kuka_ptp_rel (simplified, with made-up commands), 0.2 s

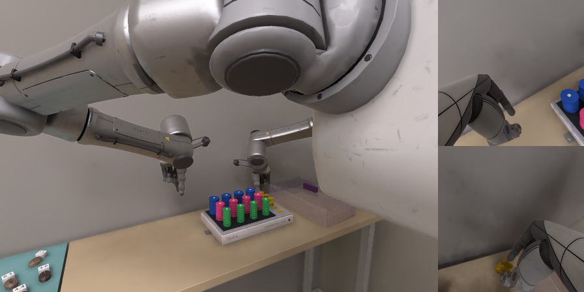R joints 62 33 -73 65 -147 79 -78, 725 -208 40, 3 -3 -100, 66 -75 4, 12, tips 15 31 134, 16 70 135, 7 47 81, -11 44 72. L joints 64 60 -90 120 28 -62 100, 621 179 166, -1 -9 -100, -100 -4 1, 7, tips 16 -34 134, 17 -68 135, 7 -47 80, -11 -43 71. Torso joints 827. Base. Camera -109 379 466, 88 -42 -21, -43 -90 -2

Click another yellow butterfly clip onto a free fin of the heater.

R: PTP_REL {A1 -0.13, A2 -0.08, A3 -0.06, A4 -0.18, A5 -0.09, A6 -0.20, A7 0.05}
R: GRIP(11.9)
L: GRIP(7.4)
